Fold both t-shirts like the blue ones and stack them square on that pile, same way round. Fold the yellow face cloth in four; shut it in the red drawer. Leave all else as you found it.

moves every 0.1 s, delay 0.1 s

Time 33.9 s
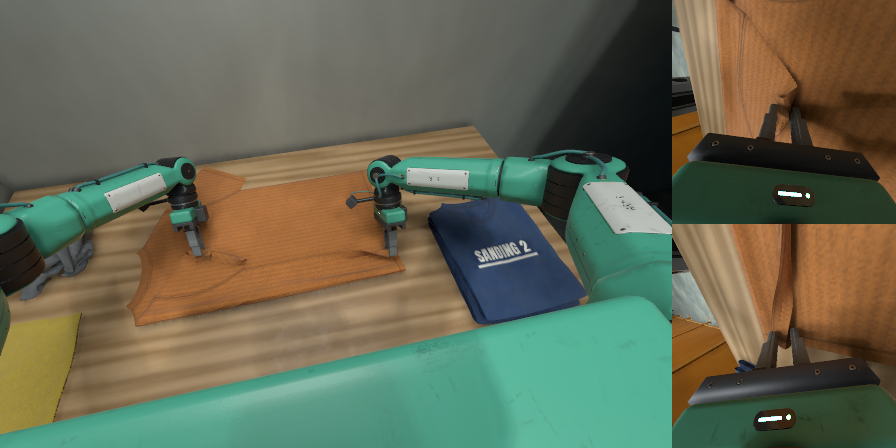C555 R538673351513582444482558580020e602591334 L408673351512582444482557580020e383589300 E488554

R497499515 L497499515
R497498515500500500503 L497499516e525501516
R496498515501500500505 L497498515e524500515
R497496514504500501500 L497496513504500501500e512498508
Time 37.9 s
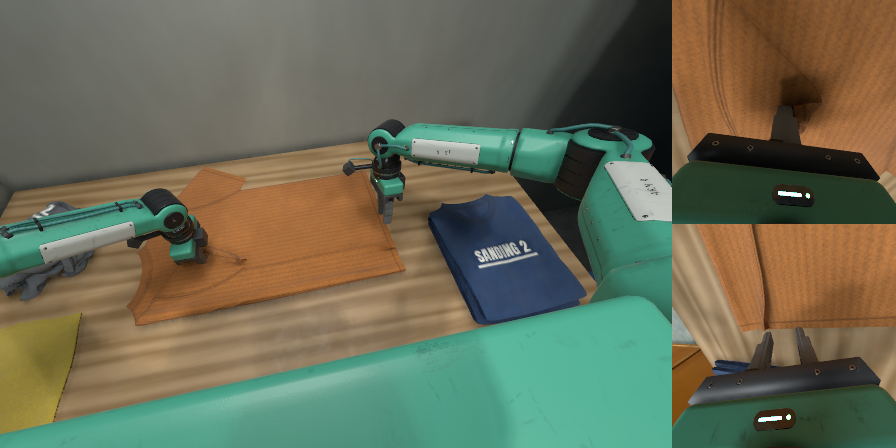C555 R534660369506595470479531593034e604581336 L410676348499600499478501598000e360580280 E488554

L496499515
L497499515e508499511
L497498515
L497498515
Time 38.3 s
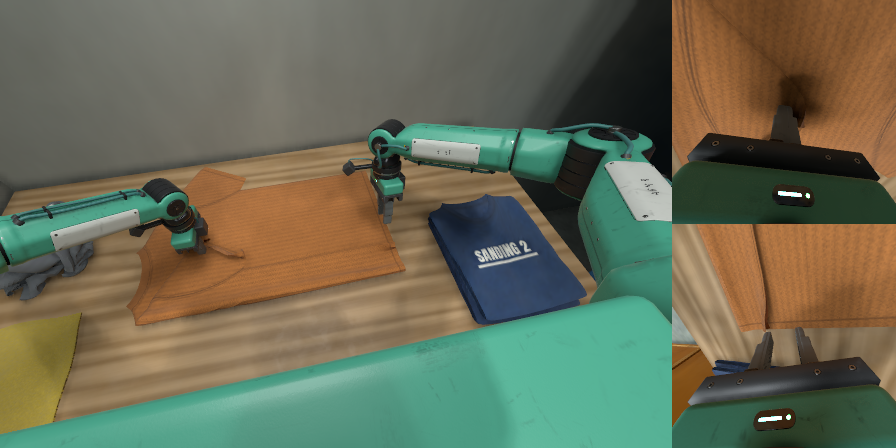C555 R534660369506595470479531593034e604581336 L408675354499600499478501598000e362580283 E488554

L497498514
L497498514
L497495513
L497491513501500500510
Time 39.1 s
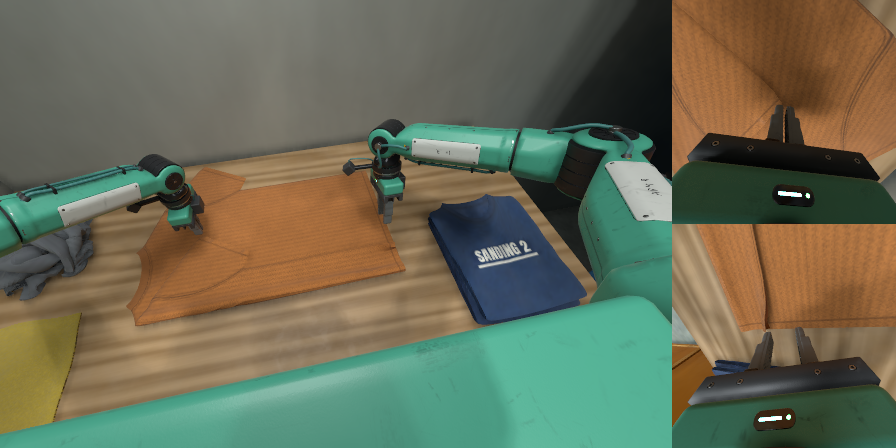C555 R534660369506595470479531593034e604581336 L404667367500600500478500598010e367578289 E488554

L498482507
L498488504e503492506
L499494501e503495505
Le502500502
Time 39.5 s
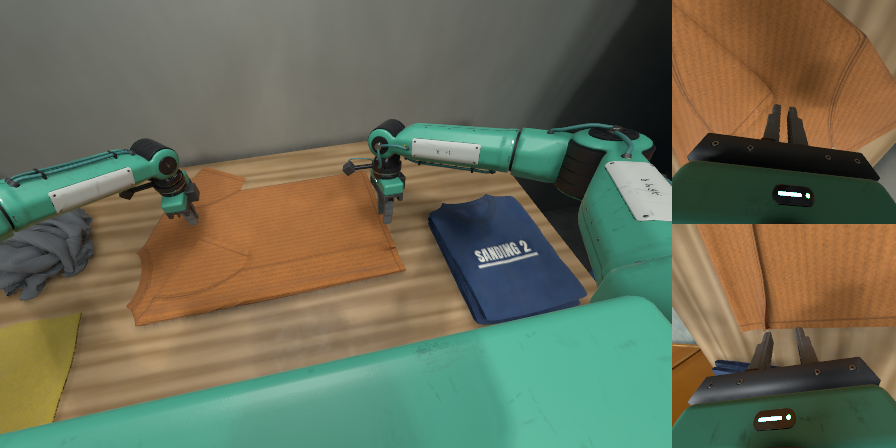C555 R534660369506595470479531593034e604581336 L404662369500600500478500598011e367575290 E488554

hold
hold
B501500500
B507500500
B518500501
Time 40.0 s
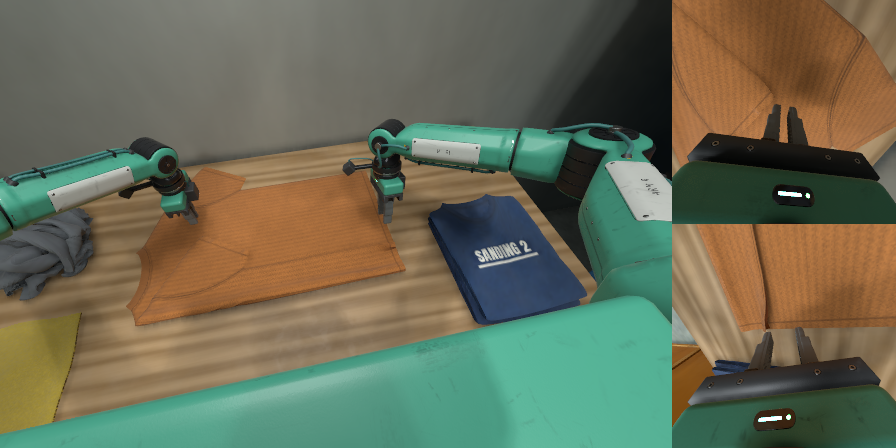C555 R534660369506595470479531593034e604581336 L404661369500600500478500598011e367574290 E488554

B529501502
B537501502
B541501502
B541501503
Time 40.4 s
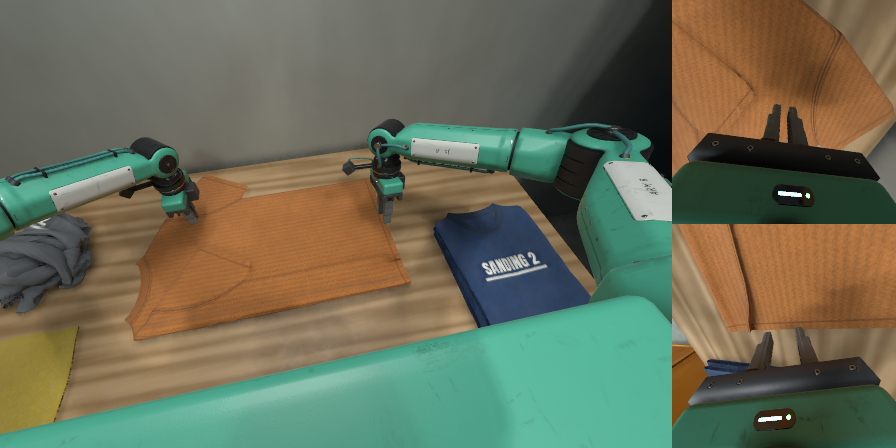C555 R534660370507595470479531593034e603581339 L404662370500600500478500598011e366575293 E488554

B536501503
B528501502
B515500501
hold
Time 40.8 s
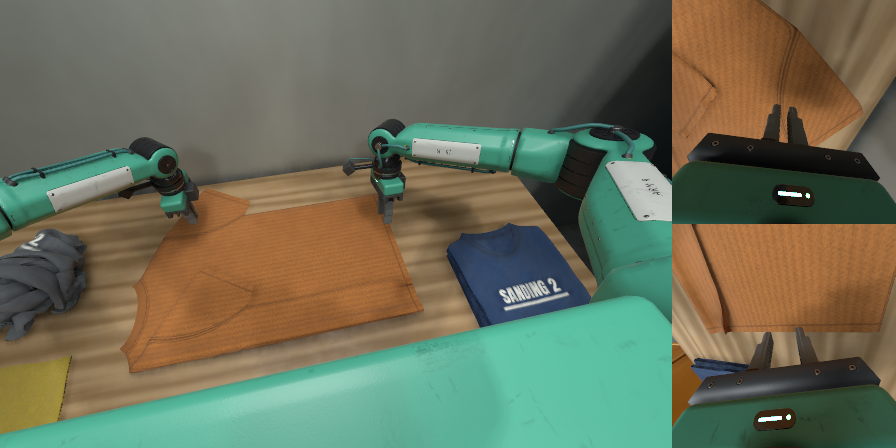C555 R534660368507595470479531593034e605580335 L404662368500600499478501598011e367574289 E488554

hold
hold
hold
hold
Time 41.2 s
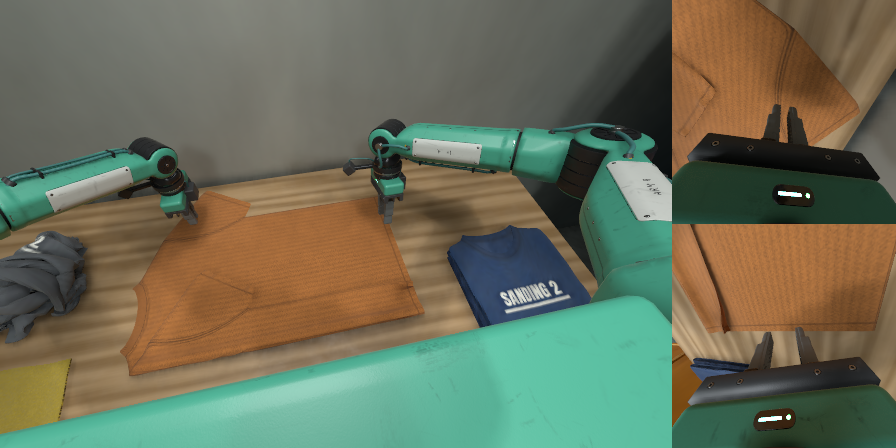C555 R534659369506595470479530593034e605581337 L403661369500600500478500598011e366574290 E488554

R499501507502500500500 L499500508500500500504
R499501514504500501500 L499500516500500500513
R497504526507500502500 L499503527
R496508535510501502500 L498506537500500500507
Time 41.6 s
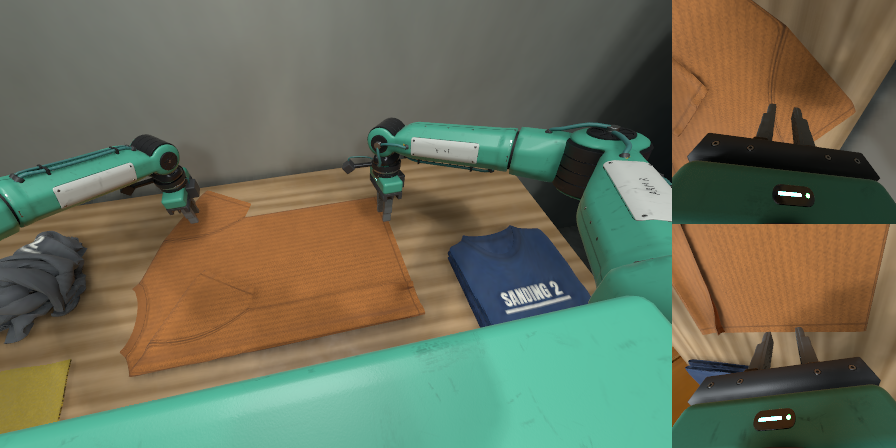C555 R534660372506596473479528594034e604581337 L403662373500600499478501598024e369575292 E488554

R495512537512501502500 L497510540
R495514534513500503500 L497512537
R496514528513500503500 L499513529501501500500
R497515523512500502500 L499514523
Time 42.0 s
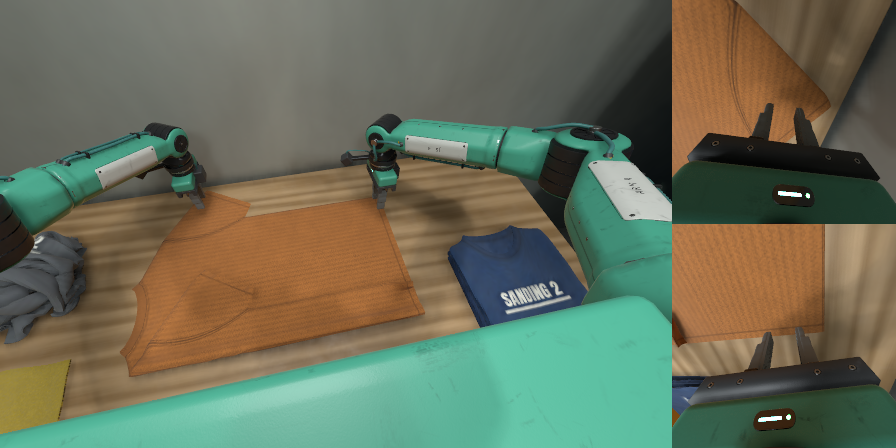C555 R531666389502600491479509597034e598583338 L402667391501600499479501598031e388582305 E488554

R498518517508500501500 L499517518
R498519512 L500518513501500501503
R498515507 L500516507
R499509503 L500510502
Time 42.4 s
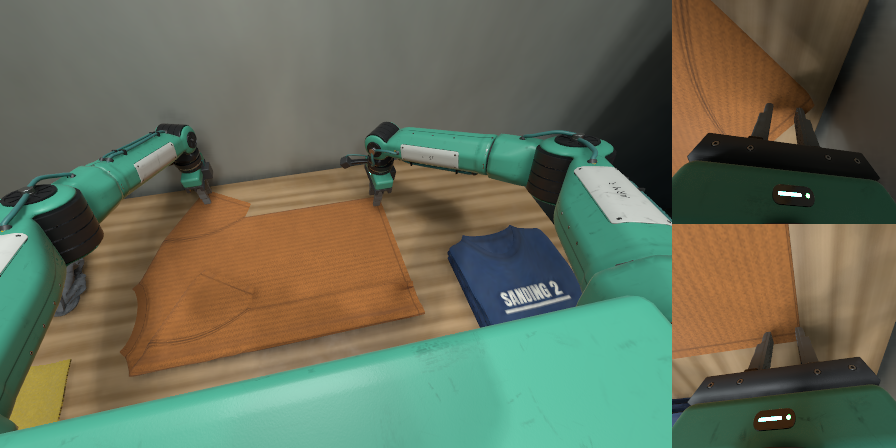C555 R530675397500600500479500598034e594587338 L402675399501600499479501598034e404588311 E488554

R500503500 L500504498
L500501497500500500497
hold
hold
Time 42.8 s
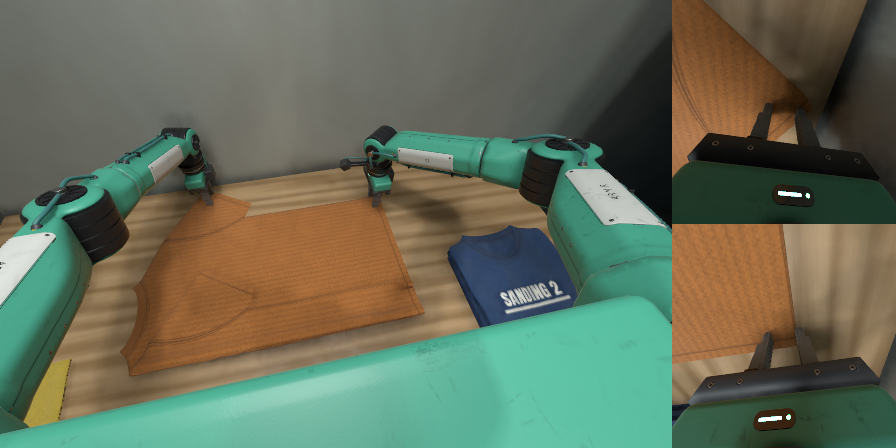C555 R530676398500600500479500598034e593588339 L401676401501600500479500598032e407589313 E488554

hold
hold
hold
L500501496500500500503
R499499499
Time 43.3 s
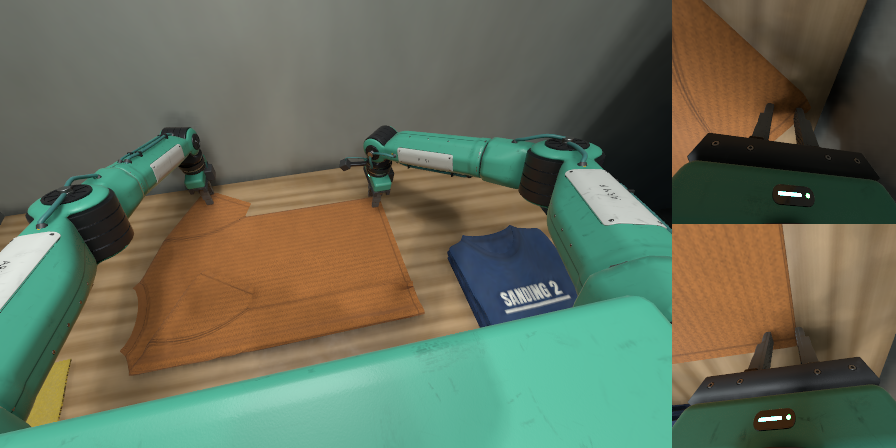C555 R530676398500600500479500598034e593588339 L401676401501600500479500598033e408589313 E488554

hold
hold
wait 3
R500500499
R500501499
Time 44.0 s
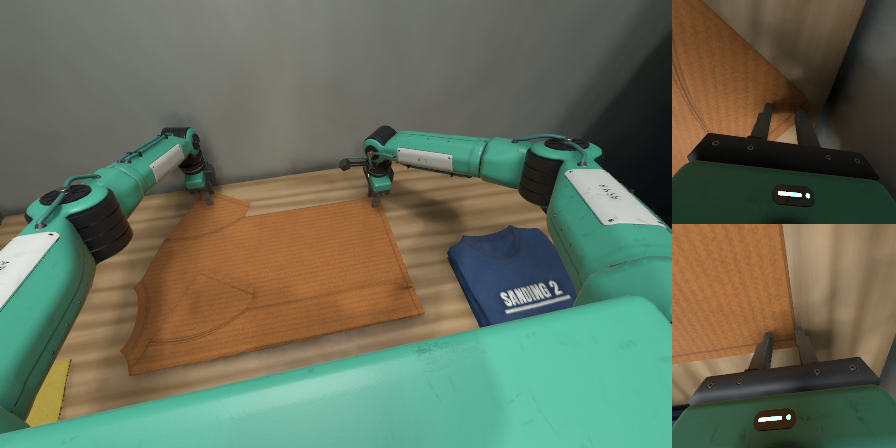C555 R530676398500600500479500598034e593588339 L401676401501600500479500598034e408589313 E488554

R500502499
R499502499
R499503499500500500497
R500503499 L500501496500500500497
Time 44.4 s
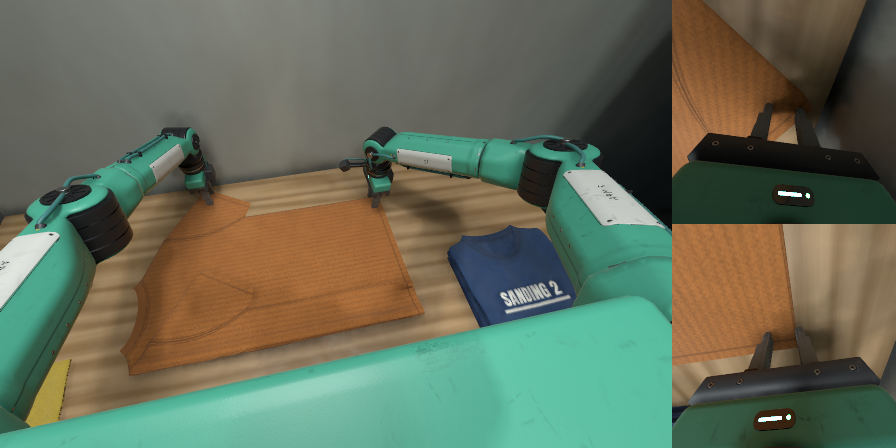C555 R530677398500600500479500598032e593588339 L401676401501600500479500598034e408589313 E488554

R500503499500500500496 L500501496500500500494
R500502500
hold
hold
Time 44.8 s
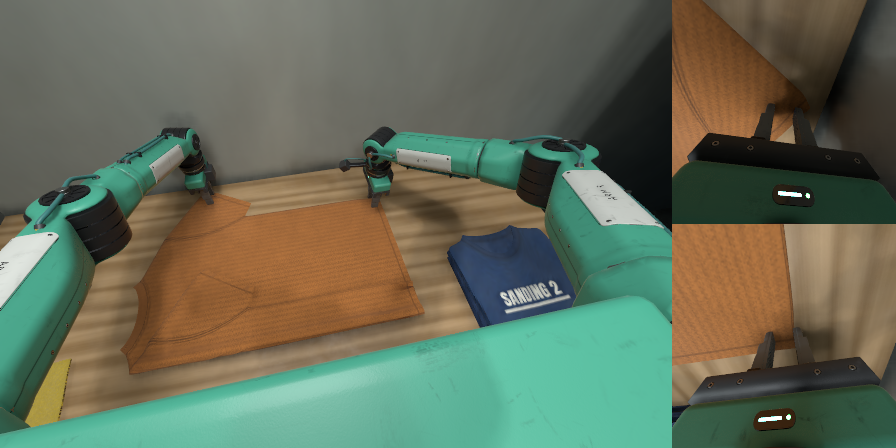C555 R530677398500600500479501598028e592588339 L401676401501600500479500598028e407589313 E488554

R500502499500500500494 L500502496499500501494
hold
L500501496500500500500
hold
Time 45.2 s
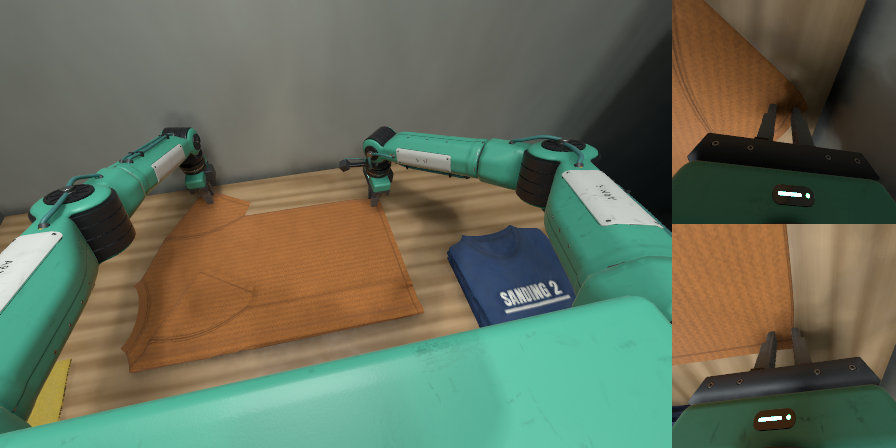C555 R529677398500600499479501598023e592588339 L401676401500600500479500598022e408589313 E488554

R500502500501500500494 L500501496500500500494
L500502496
hold
L500501496
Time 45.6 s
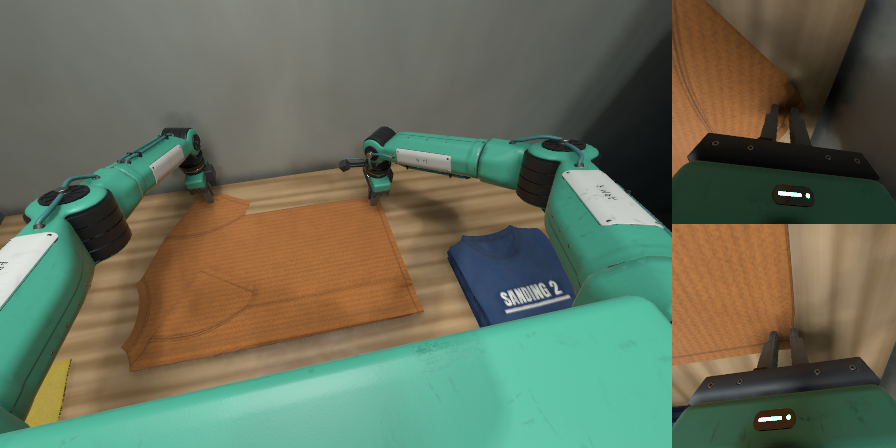C555 R529677398500600500479500598017e592588339 L401676401500600500479500598017e407589313 E488554

R501502499500500500494 L500501496499500500495
L500502496
L500502496500500500497
hold
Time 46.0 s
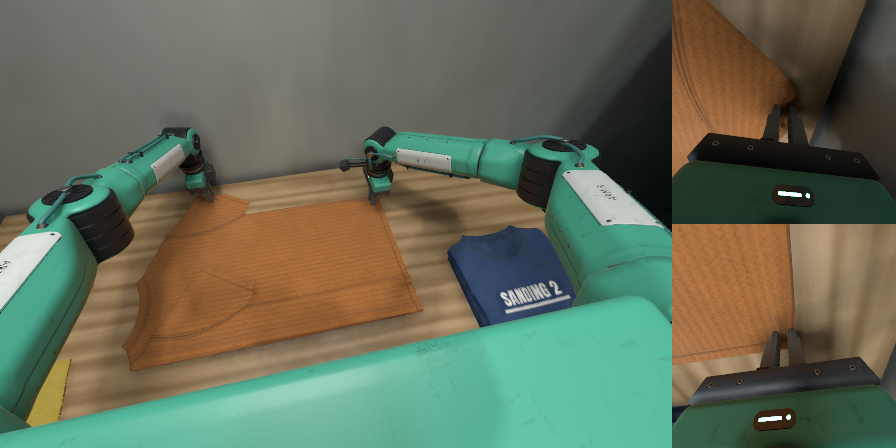C555 R529677398500600500479500598012e592588339 L401676401500600500479500598009e407589313 E488554

R500502499500500500496 L500501496500500500497
hold
L500502496499500500503
hold
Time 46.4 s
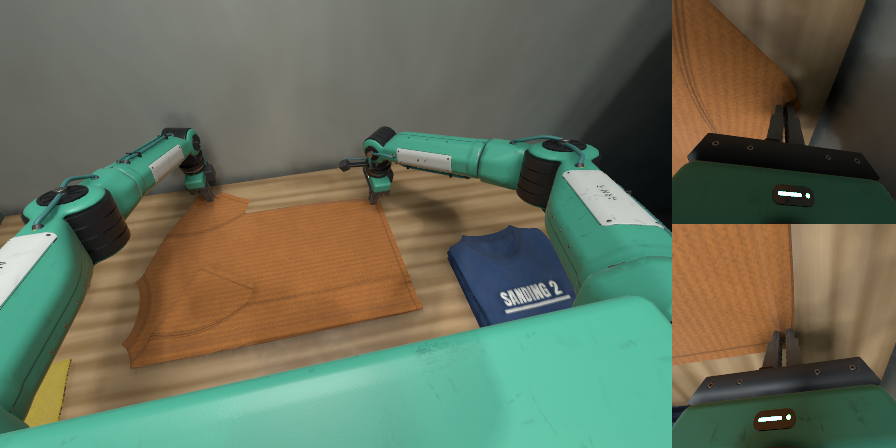C555 R530677398500600499479501598007e593588339 L401676401500600500480500598006e408589313 E488554

R501503500 L500502496500500500495
hold
R501502499
hold
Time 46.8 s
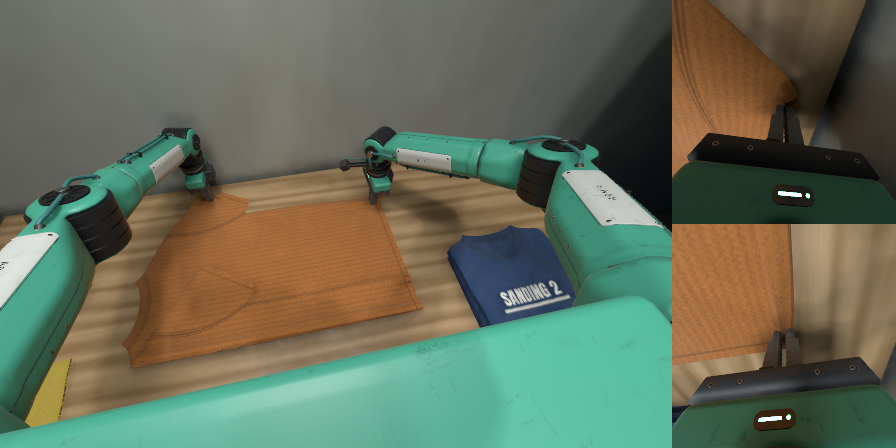C555 R530677398500600499479501598007e593588339 L401676401500600500480500598004e407589313 E488554

R501502499501500500495
L500501496
R500503499
hold
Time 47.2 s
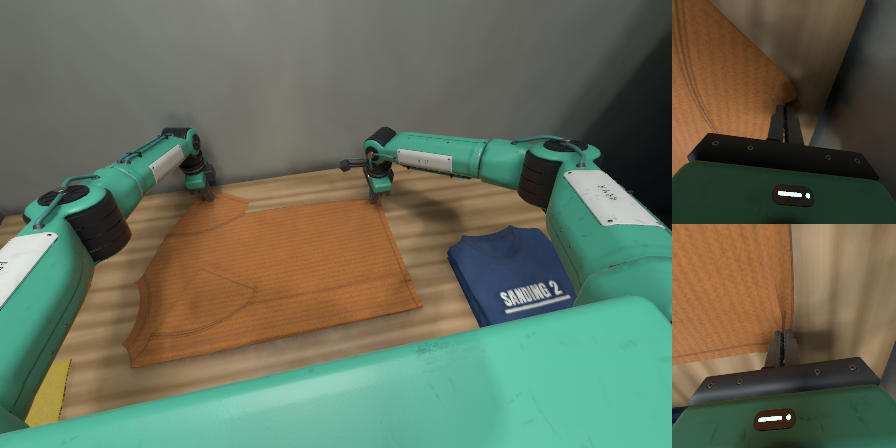C555 R530677398500600500479500598003e593588339 L401676401500600500480500598003e407589313 E488554

R500502499 L500502496
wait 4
L500500496
R500501499 L500498496
R500500499501500500500 L500494496501499500500
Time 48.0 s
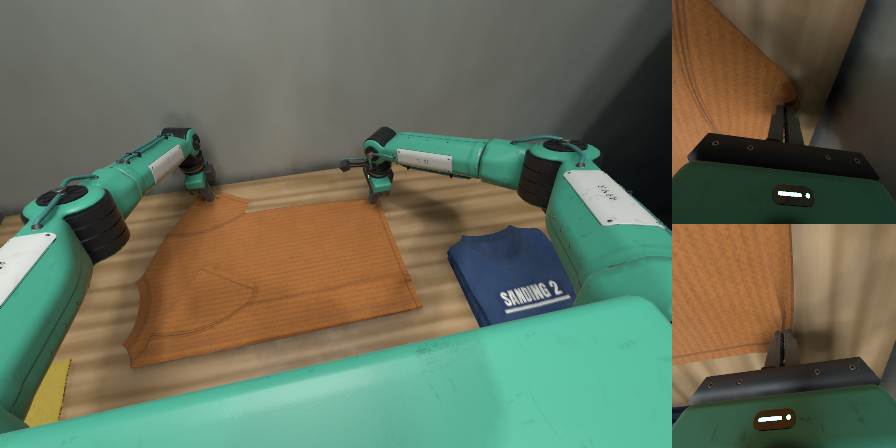C555 R530677398500600500479500598003e593588339 L401676400500600500480500598003e407589313 E488554

R500498499502500500500 L501489496502499500500
R500496498503500501500 L500484495503500500500
R501494497503500501500 L501481493503501501500
R501491496504500501500 L502477490504500501500
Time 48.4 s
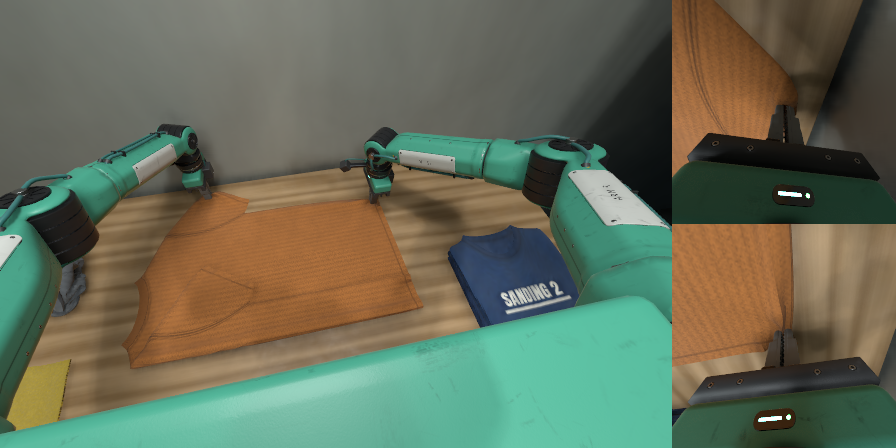C555 R530676397499600504479496598003e596587337 L402670399499600504479496598003e394585308 E488554

R501490496504500501500 L502475487504500501500
R502490494505500501500 L503472482505500500500
R502490492505501501500 L505471477505500500500e466480481
R502490489505500501500 L506472471505500501500
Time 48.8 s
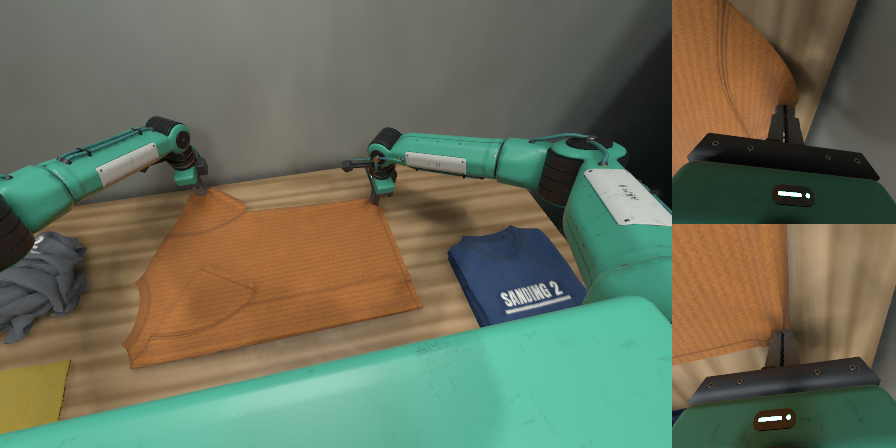C555 R530672395497599511480489597003e601585336 L403659391497599512479488597003e378577300 E488554

R503490488505500501500 L507473466505500501500
R503490487506500501500 L507475462506500501500
R503491486506500501500 L508478459505500501500
R503493485505500501500 L509482457505500500500
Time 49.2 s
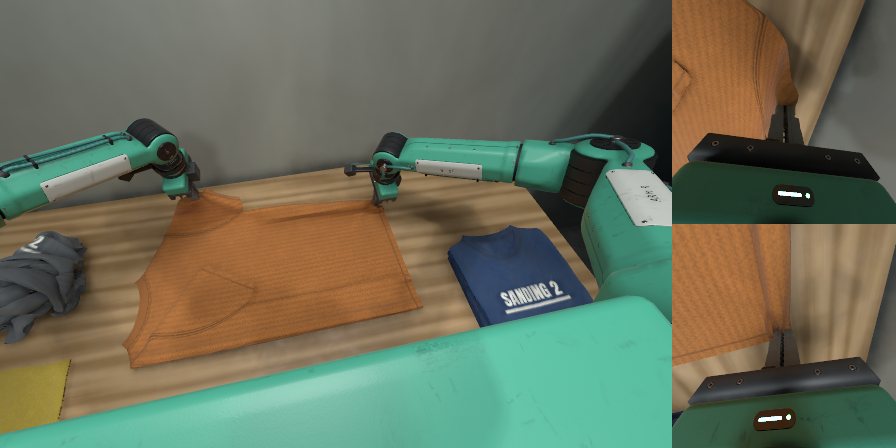C555 R531668390496598518480481596003e607584334 L406649378495598520479480596003e366571290 E488554

R503494484505500501500 L509486455505500500500e478492473
R504495484505500501500 L509490453505500501500e480493473
R504496483505500501500 L510493452505500501500e482496473
R504497483506500501500 L510497451505500501500
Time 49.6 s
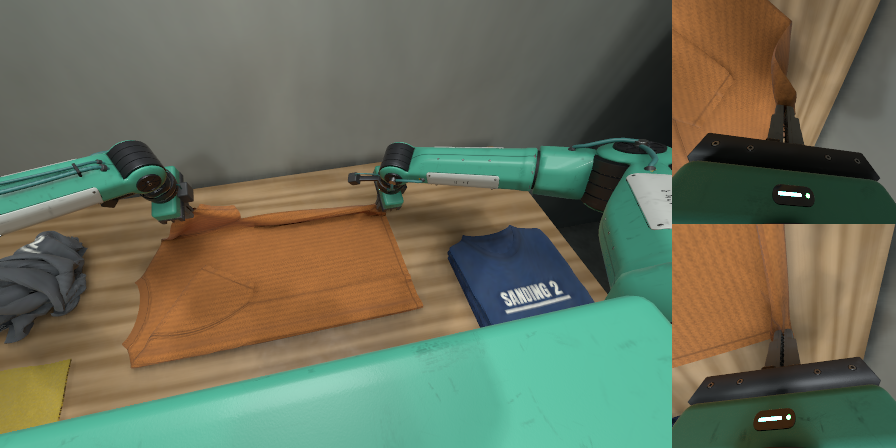C555 R533666384495596526480474594003e613582331 L410643358494596528480472594003e355567277 E488554

R504498484506500501500 L510500452505500501500
R503499484505500502500 L510504452506500501500
R504500484505500502500 L509508454506500501500
R504502485505500501500 L509511456505500501500
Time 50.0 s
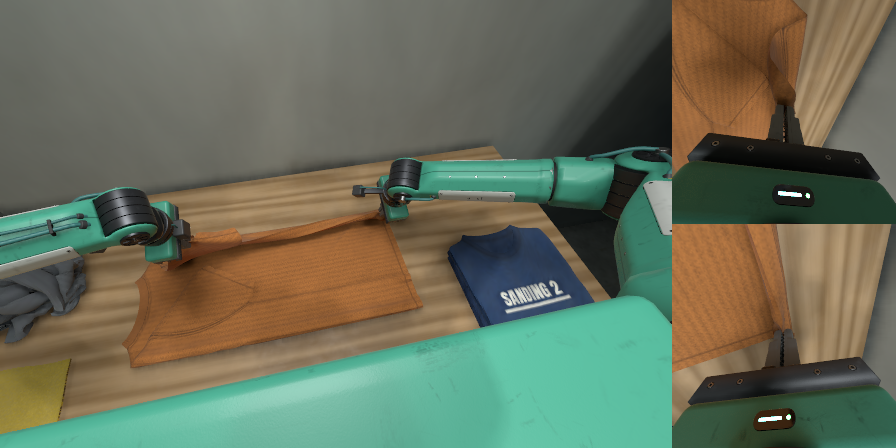C555 R534665376492593535481464591003e620583326 L415645335492593537480462590003e347569262 E488554

R504504486506500501500 L509514459505500501500
R503505487506500501500 L508518462506500501500e498511486
R502505488506500501500 L507521466506500501500
R502506489505500501500 L507523470505500501500
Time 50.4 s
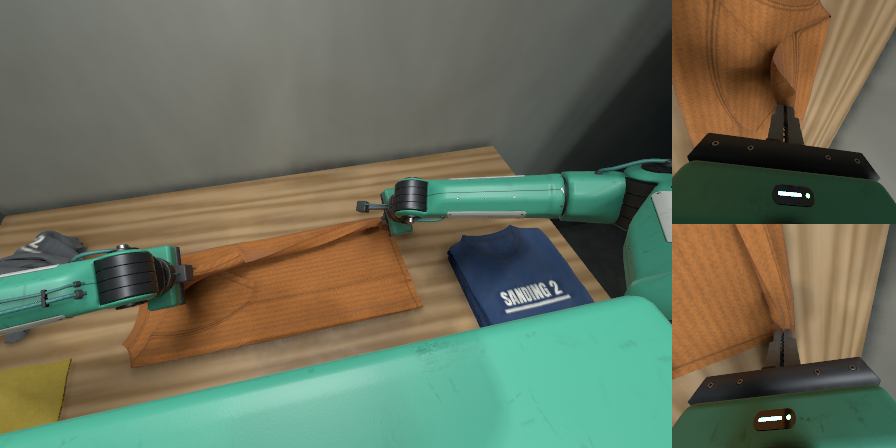C555 R536667371491590542481457589003e623585323 L418652320491589544481455587003e346573256 E488554

R502507491505500501500 L506525474505500501500
R501507493505500501500 L504524480505500501500
R501507494505500501500 L503523485505500501500
R501505497504500501500 L503520491504500501500
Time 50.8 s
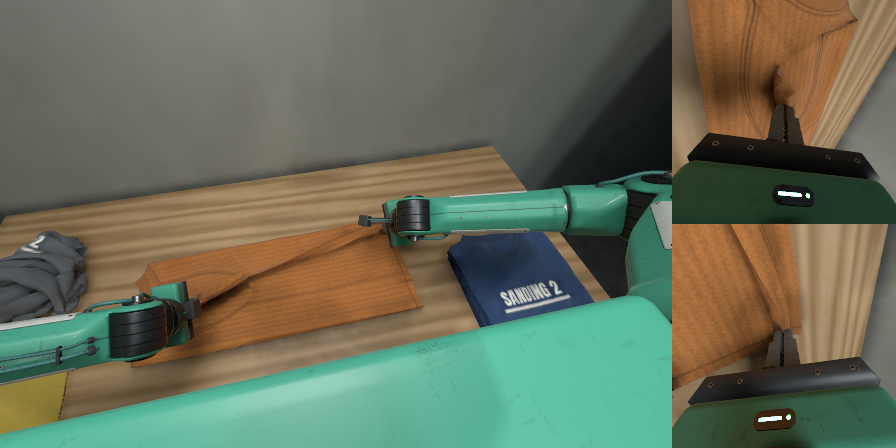C555 R536671368490586549482450585003e625589319 L420664310489585551482447583003e347583251 E488554

R501505498503500501500 L502518494504500501500
R501504499503500501500 L501514496
R501503498 L500510497502500500500
R501501498501500500500 L500507498
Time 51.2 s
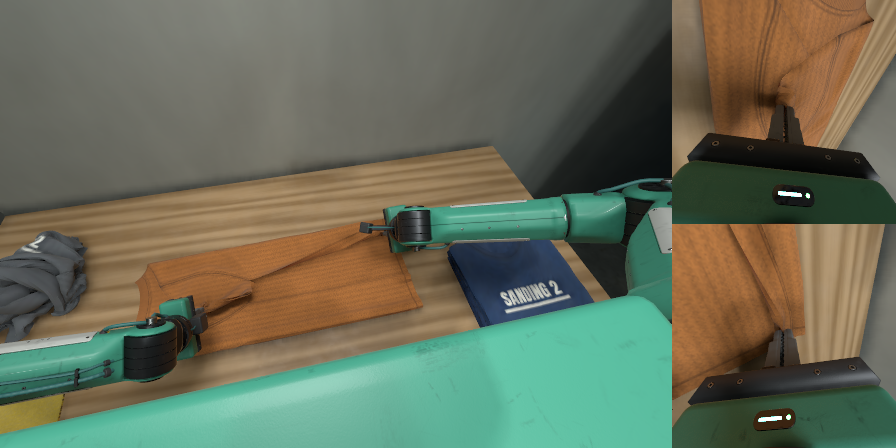C555 R536673367489585552483447583003e626591318 L421671308488583555482444581003e348587250 E488554

R500500499501500500500 L500504499501500501500
R500500500 L500501500
hold
hold
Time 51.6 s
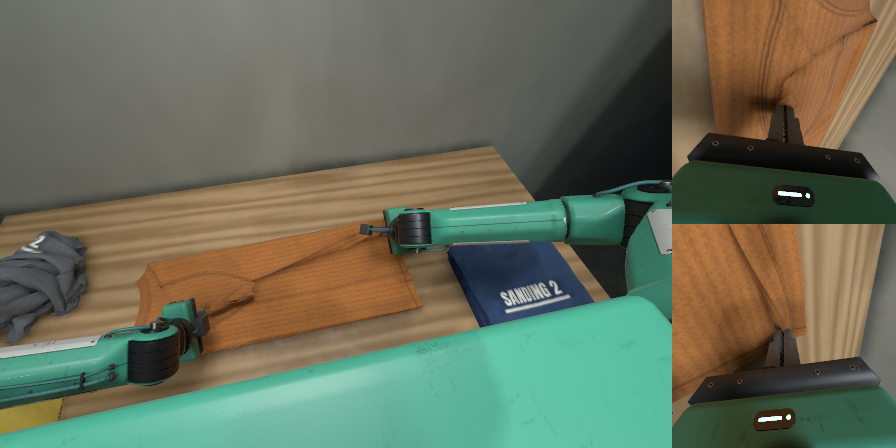C555 R536673367489584553483446582003e625591318 L421672308488582555483443580003e348588250 E488554

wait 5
R500499499500500500510 L500499499500500500510
R500499499500500500504 L500499499500500500504
R500499499501500500503 L500499499501500500508
R500498499
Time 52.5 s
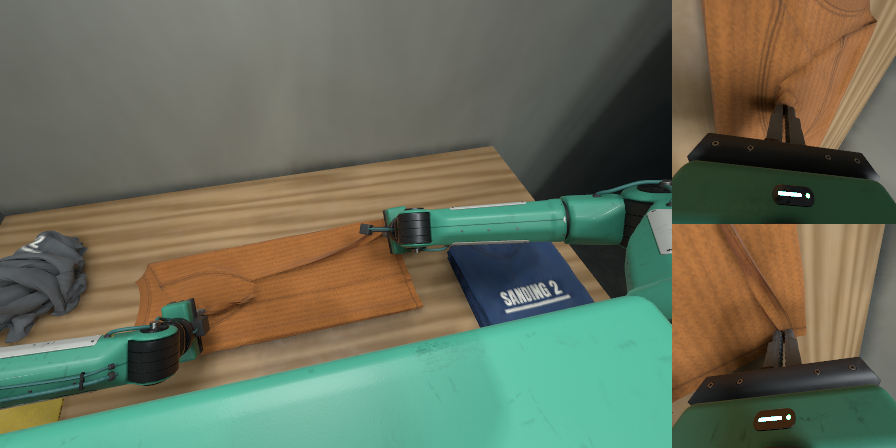C555 R536673367489584553483446582007e625591318 L421672308488582556483443580005e348588250 E488554

R500498499500500500497e498497503 L501499499
R501498499500500500494
R501499499500500500504
L500499499
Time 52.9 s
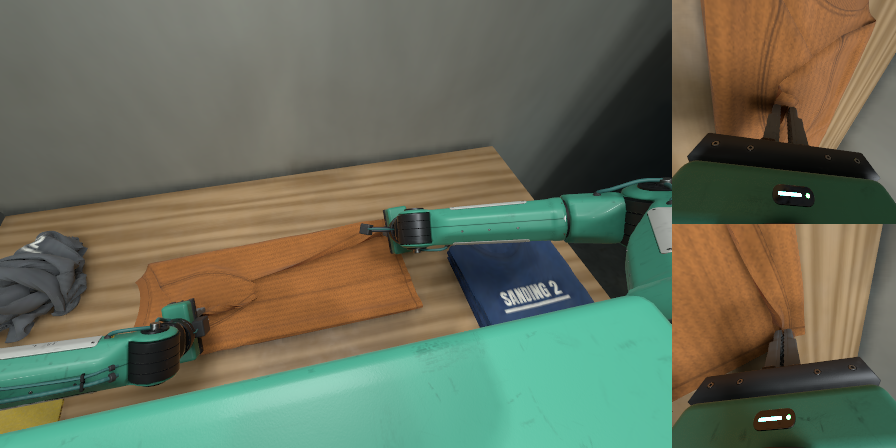C555 R537673367489584553483446582010e625590318 L421672308488582556483443580011e348589250 E488554

R500500499
hold
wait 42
R500499499500500500504 L500499499500500500504
hold
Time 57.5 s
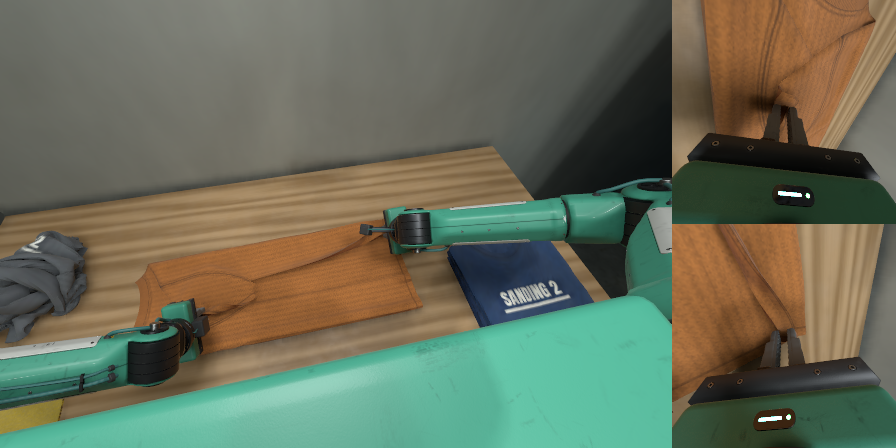C555 R536673367489584553483446582011e625590318 L421672308488582556483443580011e348588250 E488554

hold
hold
L501499499499500500500
R501499497498500499500 L501499497498500499500
